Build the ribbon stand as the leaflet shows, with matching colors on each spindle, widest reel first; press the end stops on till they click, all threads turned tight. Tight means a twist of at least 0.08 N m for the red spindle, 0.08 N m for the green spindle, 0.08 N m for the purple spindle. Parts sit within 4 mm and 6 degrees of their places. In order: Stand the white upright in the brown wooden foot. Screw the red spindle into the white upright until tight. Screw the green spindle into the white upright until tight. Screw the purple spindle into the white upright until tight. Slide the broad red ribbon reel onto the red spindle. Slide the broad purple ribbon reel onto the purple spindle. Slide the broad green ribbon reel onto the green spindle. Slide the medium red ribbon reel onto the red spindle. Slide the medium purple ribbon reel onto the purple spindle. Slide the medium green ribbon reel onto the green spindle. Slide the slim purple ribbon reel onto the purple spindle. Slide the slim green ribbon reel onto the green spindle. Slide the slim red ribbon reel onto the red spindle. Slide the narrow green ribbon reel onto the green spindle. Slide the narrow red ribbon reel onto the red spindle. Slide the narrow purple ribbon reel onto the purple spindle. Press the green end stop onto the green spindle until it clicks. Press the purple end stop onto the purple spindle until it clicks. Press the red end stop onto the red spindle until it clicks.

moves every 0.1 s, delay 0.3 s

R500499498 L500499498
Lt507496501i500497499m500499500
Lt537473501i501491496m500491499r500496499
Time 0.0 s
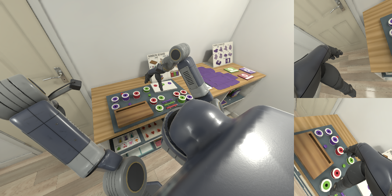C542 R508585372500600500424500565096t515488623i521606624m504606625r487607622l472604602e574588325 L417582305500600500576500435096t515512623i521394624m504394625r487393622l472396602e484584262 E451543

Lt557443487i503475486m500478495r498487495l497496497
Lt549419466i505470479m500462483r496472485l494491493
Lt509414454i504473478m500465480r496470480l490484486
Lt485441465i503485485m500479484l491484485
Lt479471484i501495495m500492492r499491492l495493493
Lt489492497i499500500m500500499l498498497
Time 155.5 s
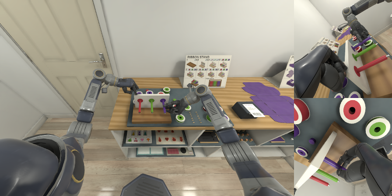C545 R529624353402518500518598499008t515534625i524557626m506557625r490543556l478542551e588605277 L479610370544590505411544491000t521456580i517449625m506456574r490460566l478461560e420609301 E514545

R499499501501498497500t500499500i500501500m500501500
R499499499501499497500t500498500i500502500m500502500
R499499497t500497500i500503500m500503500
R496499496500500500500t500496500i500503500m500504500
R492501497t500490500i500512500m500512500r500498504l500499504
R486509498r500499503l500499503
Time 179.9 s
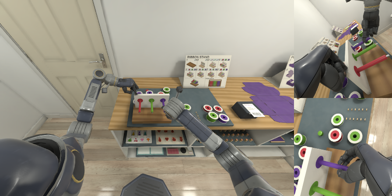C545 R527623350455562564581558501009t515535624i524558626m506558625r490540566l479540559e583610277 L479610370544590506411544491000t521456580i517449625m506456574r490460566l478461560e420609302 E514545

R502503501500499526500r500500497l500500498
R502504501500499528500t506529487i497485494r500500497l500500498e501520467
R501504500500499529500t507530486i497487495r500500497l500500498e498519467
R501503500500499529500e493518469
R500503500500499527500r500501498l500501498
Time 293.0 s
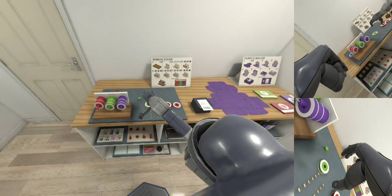C542 R505620374516587547443469576075t515502624i523592626m506592625r490541566l478539559e571621295 L372570267516591539466542416000t521456580i518453624m506456574r490460566l478461560e385595194 E467542

R546513526483500507500e517478512
R543512524484499507500
R534509518488499506500
R523507512492499504500
R511503506496499502500
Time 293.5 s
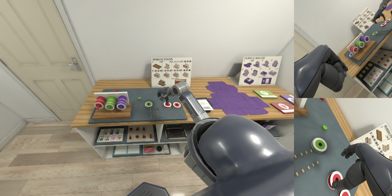C542 R531627388507599514447492584075t515502624i523592626m506592625r490541566l478539559e582611301 L372570267516591539466542416000t521456580i518453624m506456574r490460566l478461560e384595194 E467542

hold
hold
hold
R501512499
R500525500
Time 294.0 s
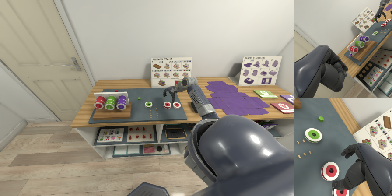C542 R542630393500600500445500584075t515502624i523592626m506592625r490541566l478539559e584606305 L372570267516591539466542416000t521456580i518453624m506456574r490460566l478461560e384595194 E467542

R500532500e495511493
R500533499t500504500i500497500m500496500
R501526499t500505500i500496500m500495500
R500517499500500500500i500496500m500495500
R500508499t500504500i500496500m500495500
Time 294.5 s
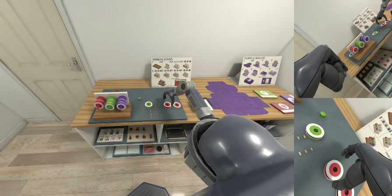C542 R542641394500600500446500584075t515502624i523592626m506592625r490541566l478539559e582610302 L372570267516591539466542416000t521456580i518453624m506456574r490460566l478461560e384595194 E467542

R500503499t500504500i500496500m500495500
Rt500504500i500496500m500495500
Rt500504500i500496500m500495500
Rt500499500i500496500m500500499
Rt500503500i500499500m500499500
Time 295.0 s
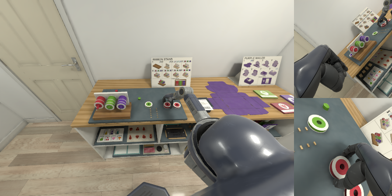C542 R542648393500600500446500584061t515509624i523585626m506584625r490541566l478539559e580612301 L372570267516591539466542416000t521456580i518453624m506456574r490460566l478461560e384595194 E467542

Rt500512499i500497499m500495499r500500499l501500499
Rt501520498i500493499m500491498r500500497l501500497
Rt501521497i499491499m500490498
R500498499t501522497i499489499m500488498r500500497l500500497
R500493499r500500497
R498488498501500500500l500500498
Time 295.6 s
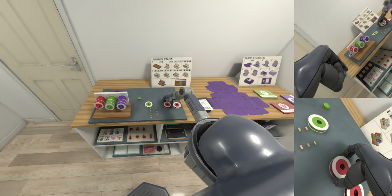C542 R542648393500600500446500584057t515511624i524583625m506583625r490541564l479539558e580612301 L372570267516591539466542416000t521456580i518453624m506456574r490460566l478461560e384595194 E467542

R490485493505500500500r500500497l501501498
R480484486509500500500
R469481479513500500500r500501497l500501498e493516479
R461478476515500499500
R458477474516499498500
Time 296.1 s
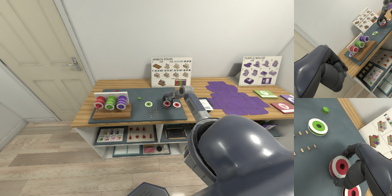C542 R539644392500600503446497584056t515511624i524583625m506582625r490541560l479540554e580613299 L372570267516591539466542416000t521456580i518453624m506456574r490460566l478461560e384595194 E467542

R456477474516498497500r499501498l500501498
R455479475516497497500
R455481475516497496500e476516485
R455482476517496495500
R454483476517496495500
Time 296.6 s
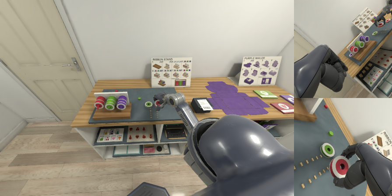C542 R519632381502595531444476579056t516511624i524583625m506582625r490542557l478541552e572624288 L372570267516591539466542416000t521456580i518453624m506456574r490460566l478461560e384595194 E467542

R454485477516495495500
R453487477516495495500e474510486
R453489478517495496500e475508484
R452492480517494496500
R451495481517494496500e483503494
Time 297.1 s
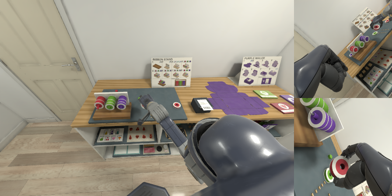C542 R493622369506580559436458564056t516511624i524583625m506582625r490542556l478542551e557632279 L372570267516591539466542416000t521456580i518453624m506456574r490460566l478461560e385595194 E467542

R451497481517495497500e490501507
R451499483518495498500e494499521
R450502485518495499500e494496534
R449505486518495500500e487493539
R449507486518495501500
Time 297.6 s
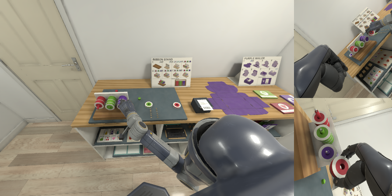C542 R463617357504554584426445539056t516511624i524583625m506582625r490542556l478542551e546635278 L372570267516591539466542416000t521456580i518453624m506456574r490460566l478461560e385595194 E467542

R449510487518496502500
R449512489518497503500
R452515492518498504500
R457516494516498504500
R467513495512499503500
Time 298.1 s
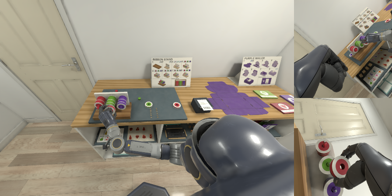C542 R437620351497526597425436515056t516511624i524583625m506582625r490542556l478542551e537630295 L372570267516591539466542416000t521456580i518453624m506456574r490460566l478461560e385595194 E467542

R479508498508500503500
R490504506
R499501513
R502500509
R502500503
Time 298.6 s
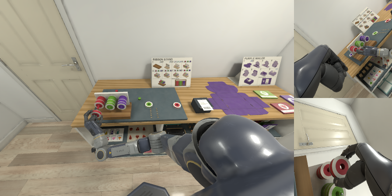C542 R415626348494498600429429495056t516511624i524583625m506582625r490542556l478542551e512621304 L373570267516591539466542416000t521456580i518453624m506456574r490460566l478461560e385595194 E467542

hold
hold
R501499503501500500500
R501499507
R501498509501500500500
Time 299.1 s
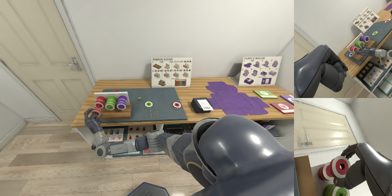C542 R414626351494499600429429495056t516511624i524583625m506582625r490542556l478542551e512621305 L372570267516591539466542416000t521456580i518453624m506456574r490460566l478461560e385595194 E467542

R501498510
R501499511
R501499513
R501499516
R501498518
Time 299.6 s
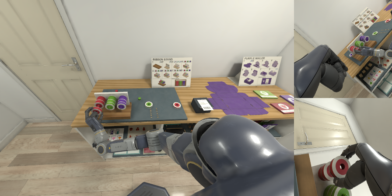C542 R414626356494497600429430494056t516511624i524583625m506582625r490542556l478542551e511619307 L372570267516591539466542416000t521456580i518453624m506456574r490460566l478461560e385595194 E467542

R501498516
R501499511
R501499505
hold
hold
